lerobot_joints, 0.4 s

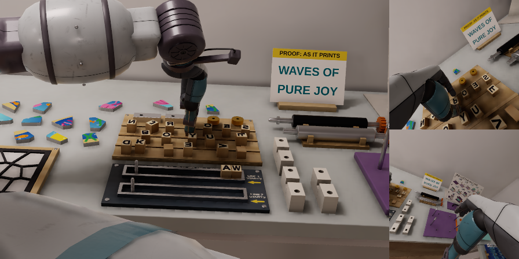R joints 128 63 -62 101 -105 89 -146, 774 -385 312, 0 0 -100, 100 0 0, 119, tips 21 -14 152, 30 130 154, 6 130 155. L joints 119 28 -82 84 47 -83 74, 932 78 39, 0 1 -100, -95 -30 0, 13, tips 21 -34 153, 23 -82 154, 9 -55 93. Torso joints 280. Camera 26 -273 502, 84 32 -45, 37 -93 5
{"right_j1.pos": 128.4, "right_j2.pos": 63.2, "right_j3.pos": -61.8, "right_j4.pos": 100.9, "right_j5.pos": -105.3, "right_j6.pos": 89.4, "right_j7.pos": -146.0, "right_grip.pos": 100, "right_thumb_x.pos": 21.3, "right_thumb_y.pos": -13.5, "right_thumb_z.pos": 151.9, "right_index_x.pos": 30.0, "right_index_y.pos": 129.6, "right_index_z.pos": 153.6, "right_middle_x.pos": 5.7, "right_middle_y.pos": 130.2, "right_middle_z.pos": 154.5, "left_j1.pos": 118.6, "left_j2.pos": 28.0, "left_j3.pos": -81.7, "left_j4.pos": 84.1, "left_j5.pos": 47.1, "left_j6.pos": -83.0, "left_j7.pos": 73.6, "left_grip.pos": 11, "left_thumb_x.pos": 21.4, "left_thumb_y.pos": -34.4, "left_thumb_z.pos": 153.1, "left_index_x.pos": 23.0, "left_index_y.pos": -81.5, "left_index_z.pos": 154.4, "left_middle_x.pos": 8.7, "left_middle_y.pos": -54.5, "left_middle_z.pos": 93.2, "t1.pos": 280.1}

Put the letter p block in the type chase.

{"right_j1.pos": 128.4, "right_j2.pos": 63.2, "right_j3.pos": -61.8, "right_j4.pos": 100.9, "right_j5.pos": -105.3, "right_j6.pos": 89.4, "right_j7.pos": -146.0, "right_grip.pos": 100, "right_thumb_x.pos": 21.2, "right_thumb_y.pos": -13.5, "right_thumb_z.pos": 151.9, "right_index_x.pos": 30.0, "right_index_y.pos": 129.5, "right_index_z.pos": 153.6, "right_middle_x.pos": 5.7, "right_middle_y.pos": 130.2, "right_middle_z.pos": 154.5, "left_j1.pos": 118.8, "left_j2.pos": 28.1, "left_j3.pos": -82.6, "left_j4.pos": 84.2, "left_j5.pos": 47.3, "left_j6.pos": -82.4, "left_j7.pos": 74.1, "left_grip.pos": 5, "left_thumb_x.pos": 21.4, "left_thumb_y.pos": -39.4, "left_thumb_z.pos": 153.1, "left_index_x.pos": 23.0, "left_index_y.pos": -78.5, "left_index_z.pos": 154.4, "left_middle_x.pos": 8.6, "left_middle_y.pos": -54.5, "left_middle_z.pos": 93.5, "t1.pos": 280.1}
